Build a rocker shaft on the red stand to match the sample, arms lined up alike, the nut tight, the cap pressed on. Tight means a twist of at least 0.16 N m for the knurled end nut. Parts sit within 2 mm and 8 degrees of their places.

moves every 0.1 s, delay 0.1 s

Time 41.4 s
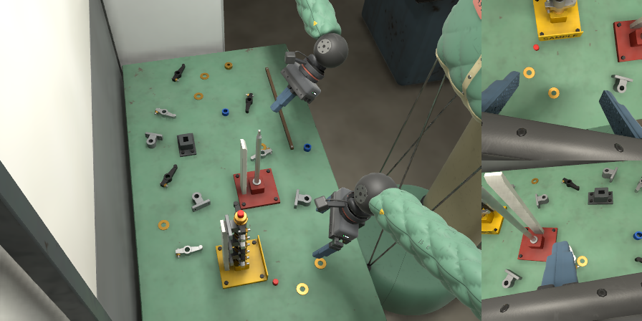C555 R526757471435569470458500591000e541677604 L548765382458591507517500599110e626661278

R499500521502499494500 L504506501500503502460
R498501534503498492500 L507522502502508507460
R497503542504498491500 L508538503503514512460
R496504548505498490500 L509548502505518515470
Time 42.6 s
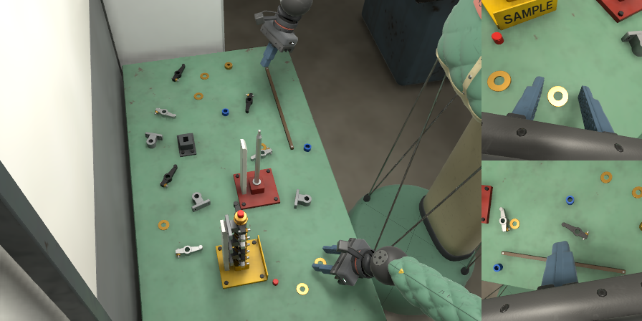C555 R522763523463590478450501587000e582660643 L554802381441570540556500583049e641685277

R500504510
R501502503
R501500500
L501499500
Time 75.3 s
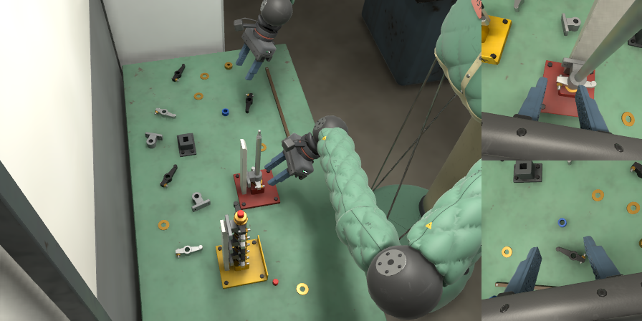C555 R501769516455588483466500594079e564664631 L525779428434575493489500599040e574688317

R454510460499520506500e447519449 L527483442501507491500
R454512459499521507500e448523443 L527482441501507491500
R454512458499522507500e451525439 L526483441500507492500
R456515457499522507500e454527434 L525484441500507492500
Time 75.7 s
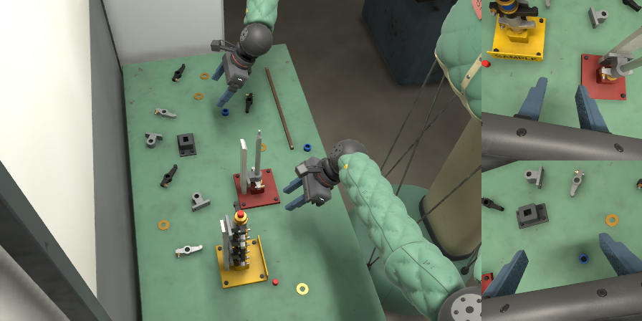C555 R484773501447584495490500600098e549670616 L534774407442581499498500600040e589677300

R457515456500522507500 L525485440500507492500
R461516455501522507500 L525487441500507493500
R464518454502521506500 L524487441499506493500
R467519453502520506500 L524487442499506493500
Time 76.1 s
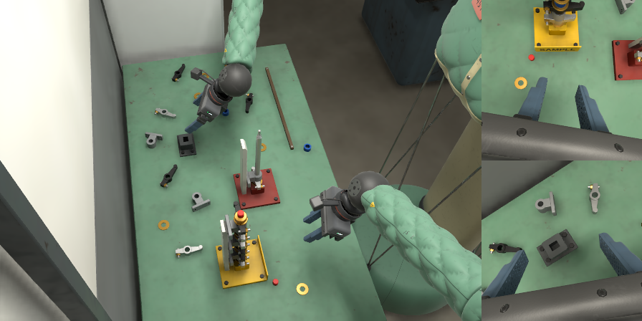C555 R464782481440579515525500597098e529683582 L544768379452588505509500600040e624660279

R469521452502520507500 L523488443499505494500
R473523452502518507500e483532414 L519493453500504496500e557494487
R477524453503514506500 L514497466500504498500
R484523461503508505500 L508499481
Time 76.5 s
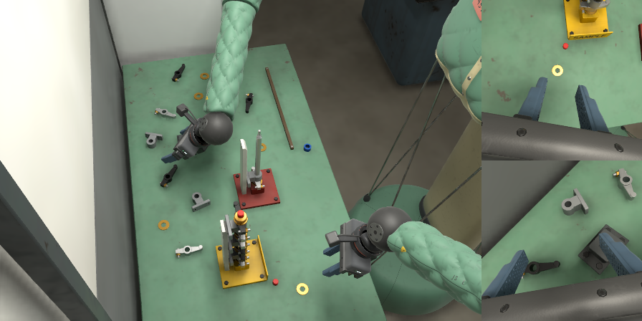C555 R452792460440573533549500587098e522695550 L552765359458590508516499599040e650656272

R490520472502503504500 L503500493
R495514486e503513475 Le501511500
R498507495500499502500e501508482 L501499502
hold
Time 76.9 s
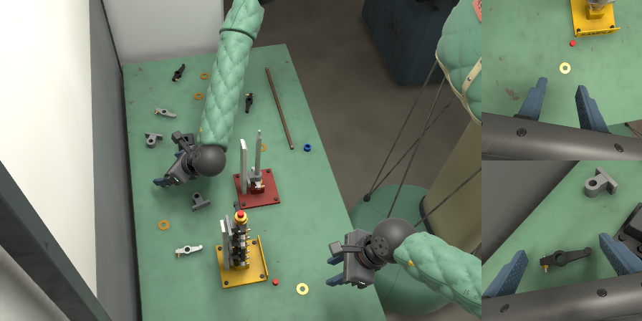C555 R449798452439570536551500586098e522701539 L552765357458590508517499599040e653658271

R502498500
R501499501500500500500
hold
hold
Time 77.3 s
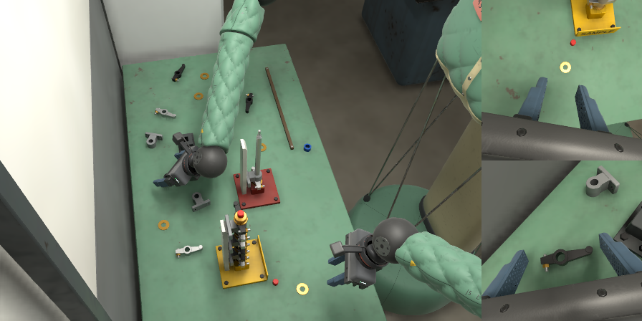C555 R449798451438569536551501586098e521701538 L553765356458590508517499599040e654659271

hold
L500498502
R501498502 L500498504
hold
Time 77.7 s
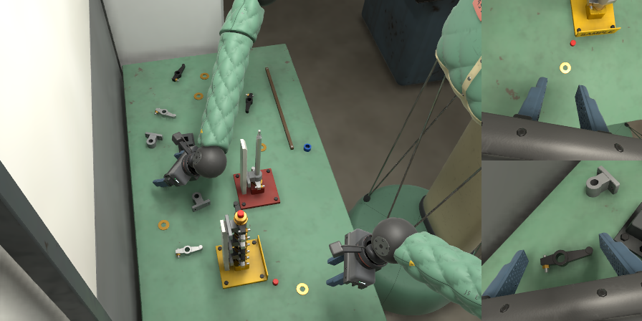C555 R449798451438570536551501586098e521701538 L552765357458590508517500599040e654659271

hold
hold
R501503502
R501507502500501500500
R501509502
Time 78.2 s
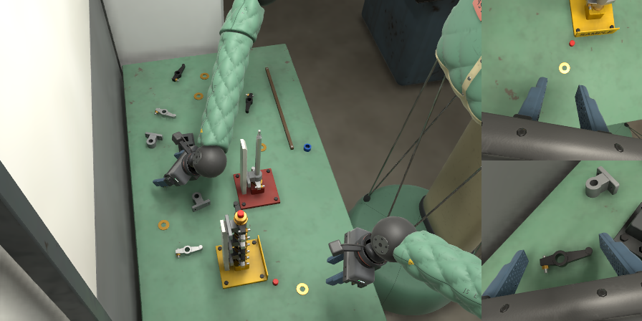C555 R449799452438569536551501586098e522701538 L552765357458590508517500599040e653659271

R501508501
R501507502
R501506501
R501505500
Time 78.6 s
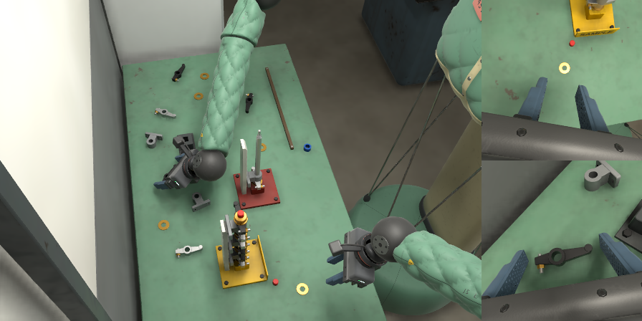C555 R449803452438570537551500586098e523704536 L552765357458590508517500599040e653659271

R501504500500500500460
R501501501500500500460
R500499501500500500460
R501499501500500500460
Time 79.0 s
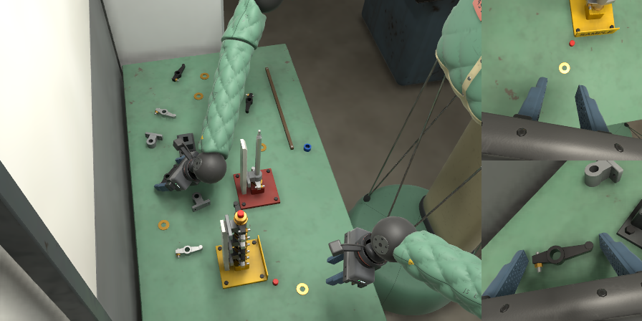C555 R449805452438570537551500586097e523705536 L552765357458590508517500599040e653659271

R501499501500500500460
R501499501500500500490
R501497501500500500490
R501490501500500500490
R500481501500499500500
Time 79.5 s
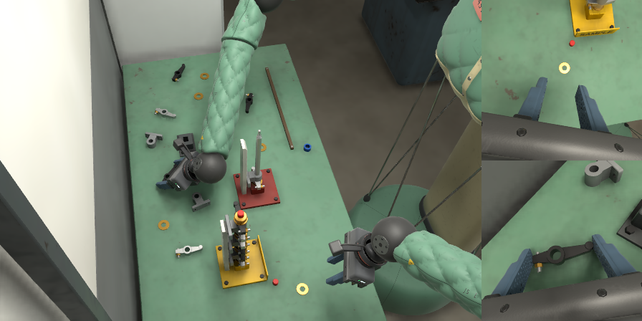C555 R449805452438570537551500586081e523704536 L552765357458590508517500599040e653659271

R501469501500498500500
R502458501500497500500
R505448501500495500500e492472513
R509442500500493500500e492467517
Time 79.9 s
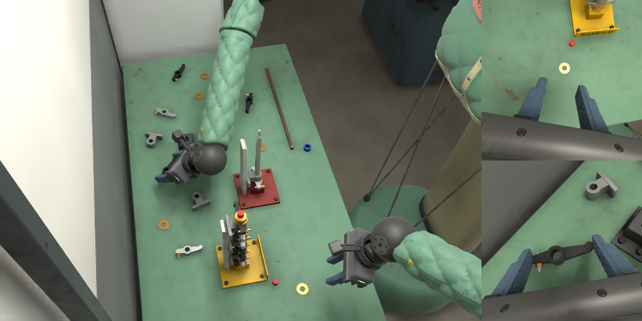C555 R449791452437570535548500588081e520695543 L552765357458590508517500599040e654659271

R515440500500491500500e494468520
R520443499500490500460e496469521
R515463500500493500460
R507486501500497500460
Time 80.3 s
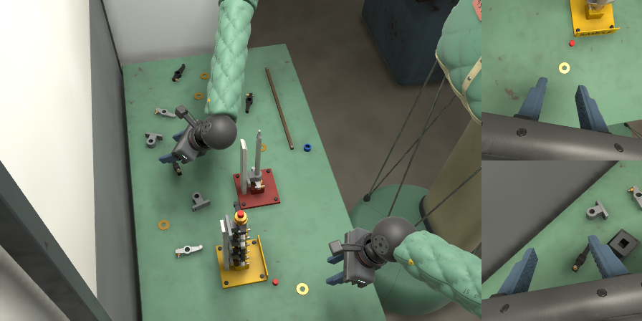C555 R456768451433569526536501593071e519682553 L552765357458590508517500599040e654659271

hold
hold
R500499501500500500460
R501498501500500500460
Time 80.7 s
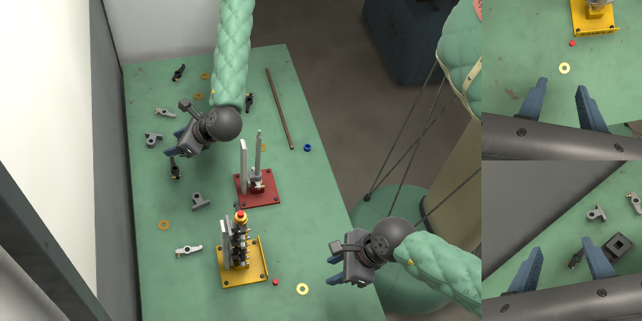C555 R456767451433569525535500594043e519682553 L552765357458590508517499599040e653659271

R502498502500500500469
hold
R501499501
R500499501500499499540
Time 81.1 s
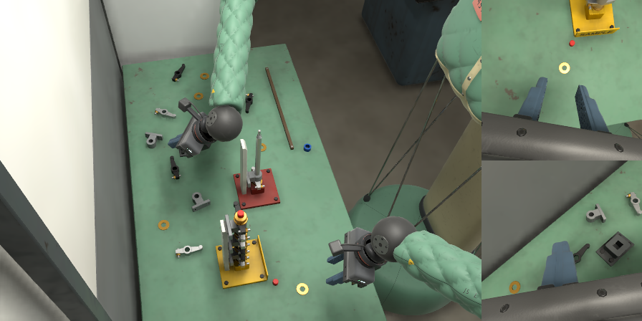C555 R456767451433569525535500594000e519682553 L552765357458590508517500599040e654659271

R499501503499498498540
R498507506498494493540
R497519509496488486540
R496529510495481479540
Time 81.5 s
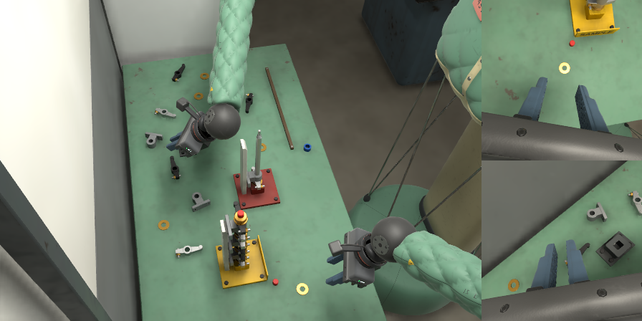C555 R455770452437575520530499596036e520682558 L552765357458590508517499599040e653659271

R497536510496477473540
R497538509497475471533
R498537507499475471500
R500535506501477473500
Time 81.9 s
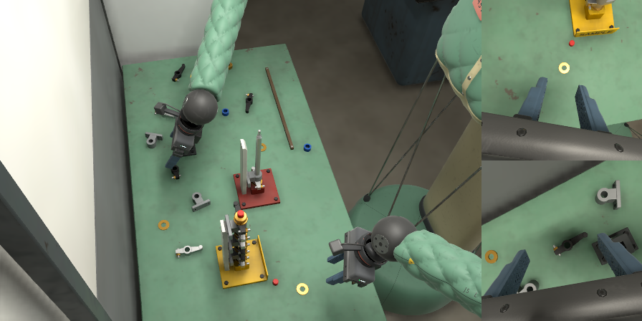C555 R454785456466594500497499600097e522685562 L552765357458590507517500599040e654659271

R501530505503480478500
R502525505503484483500
R502520504503488487500
R502513503502493492500
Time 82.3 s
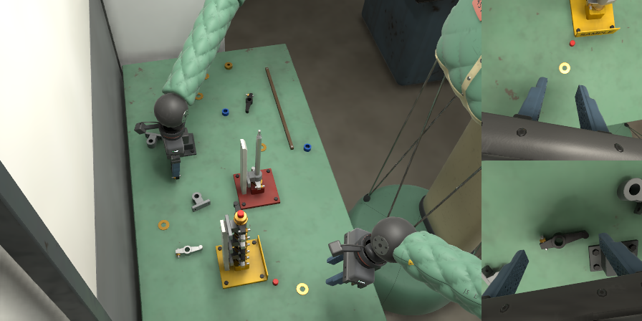C555 R454798458496600499471500596097e521691554 L552765357458590508517499599040e654659271

hold
R501500502
hold
hold
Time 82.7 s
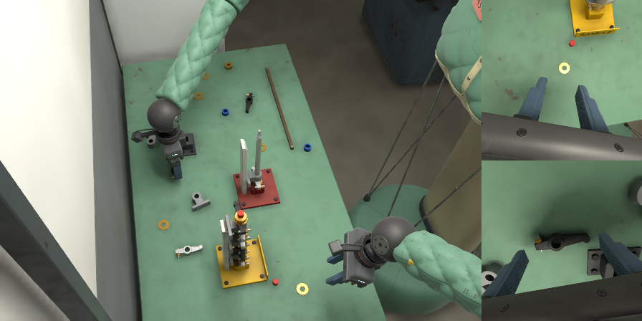C555 R454800458500600500467500594097e521692553 L552765357458590508517500599040e654659271

R501503501
R501507501e499506487
R501508501
R501507501
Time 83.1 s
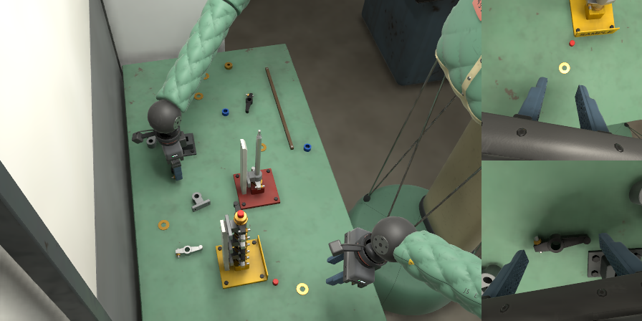C555 R454802458500600500467500594097e521693552 L552765357458590508517500599040e654659271

R502507501
R501506501
R501505501
R501504501500500500460
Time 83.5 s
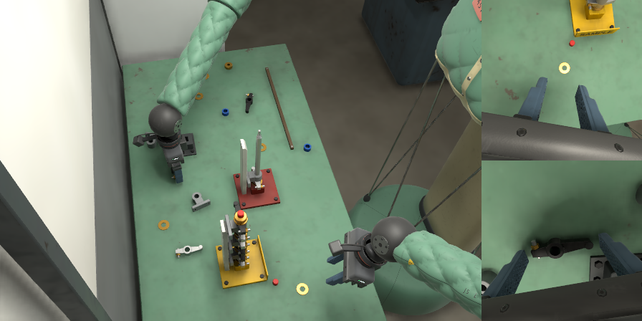C555 R454806458500600500467500594097e521695551 L552765357458590508517500599040e654659271

R500501501500500500460
R500499501500500501460
R501499501500500501460
R502499501500500500490
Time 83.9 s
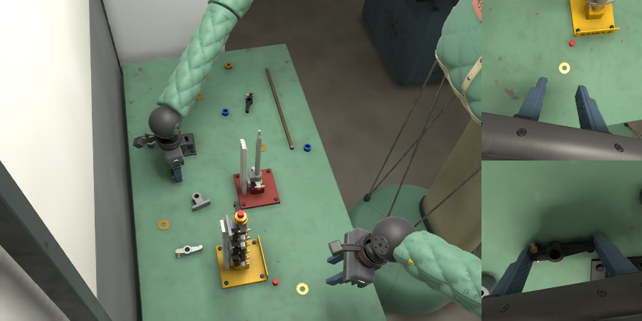C555 R454807458500600500467500594081e522695551 L552765357458590508517499599040e654659271

R501499501500500500490
R501497501500500500490
R501489502
R501480502
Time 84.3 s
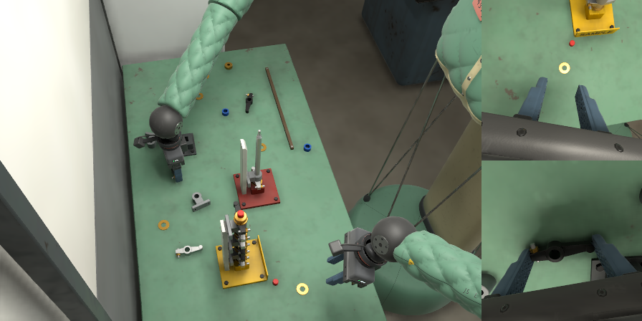C555 R454806458500600500467500594081e521695551 L552765357458590508517499599040e654659271

R502473503500502500500
R507470504500503500500e498487506
R519472512500507500500e500486517
R532477520500512500500e505488530
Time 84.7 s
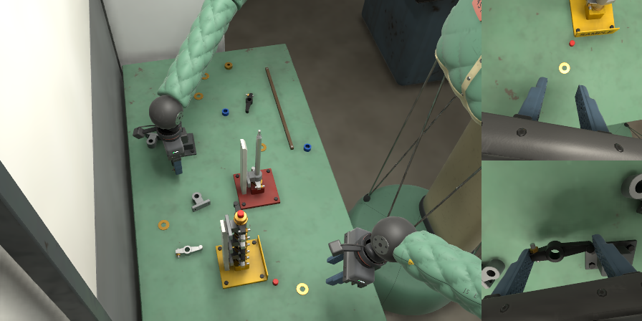C555 R457795460499600500472499596081e521688558 L552765357458590508517499599040e654659271

R545488528499517499500e509494537
R553496532499520499500
R560504534500521499500
R560509531500521499500
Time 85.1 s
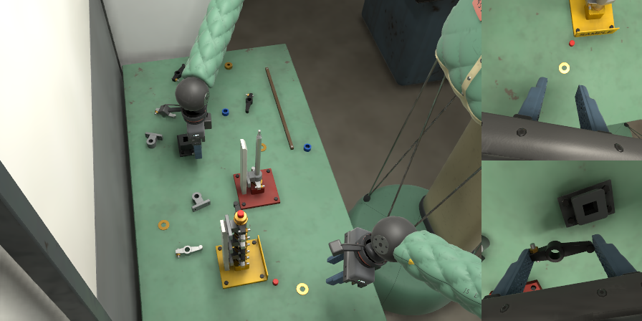C555 R478793472499600500498500600081e527685578 L553765357458590508517500599040e654659271

R560516529500521499500e518512532
R558519527500520500500e517512527
R550520522500516500500e515513521
R538519516500511499500e511514512
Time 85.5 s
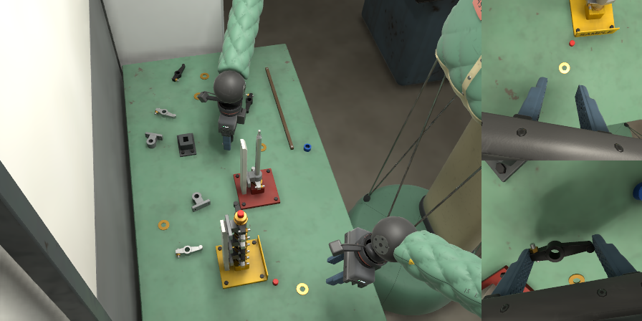C555 R501800482499600500526500597081e535689591 L552765357458590508517499599040e654659271

R521513509500506499500
R509508504
R503506502
R501506501
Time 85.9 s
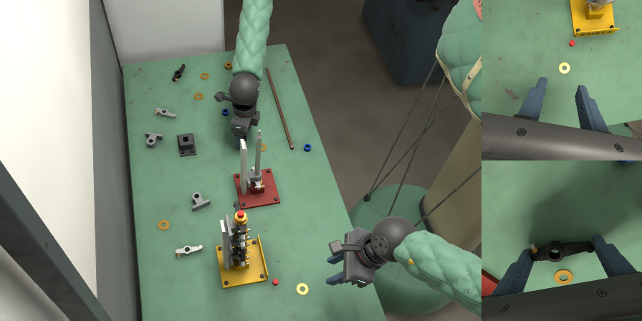C555 R507805485500600500531500595081e537692593 L552765357458590508517499599040e654659271

R501505501
R501503501500500500517
hold
hold
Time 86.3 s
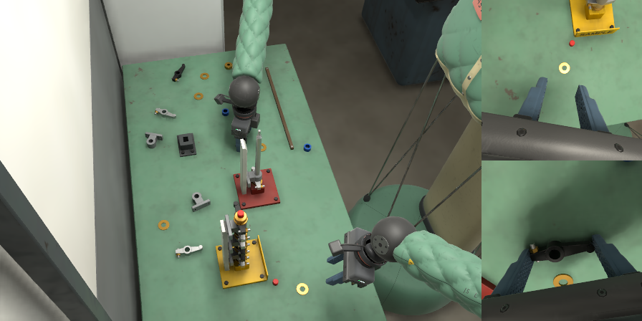C555 R507807485500600500531500595098e537693593 L552765357458590508517500599040e654659271

hold
hold
R501495501498500496500
R501492501496500490500
R501490502494500479500
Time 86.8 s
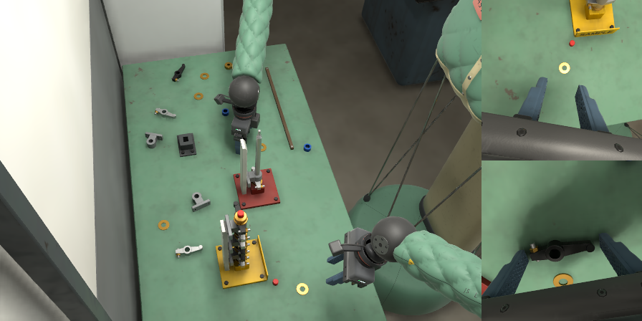C555 R507806485504600498531500595098e538693593 L552765357458590508517499599040e654659271

R501491501492500470500
R501491500489500465500
R501492500488500465500
R502494500490500470500e497524479
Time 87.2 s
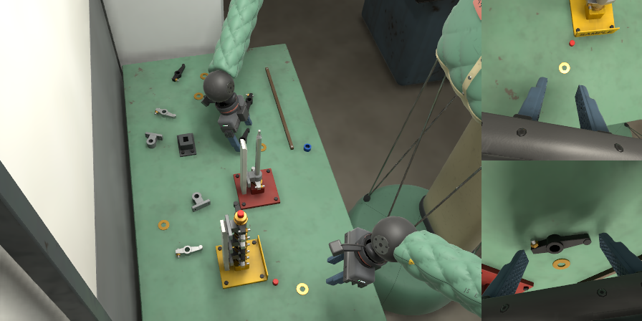C555 R507803485539591488531499595098e538696592 L552765357458590508517500599040e654659271

R502495500492500476500e496520478
R501496500495500487500
R501498501
hold
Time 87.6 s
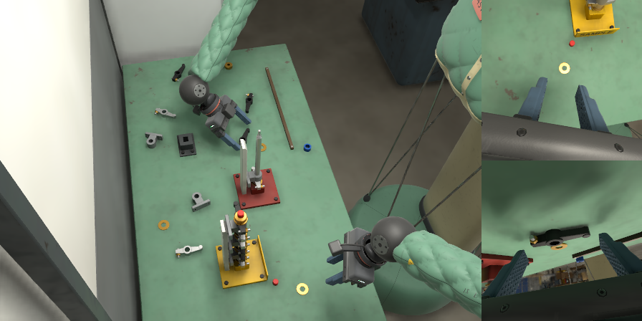C555 R507801484567571478531501595098e538703587 L552765357458590508517499599040e654659271

hold
R501502501
R501506501
R501507501
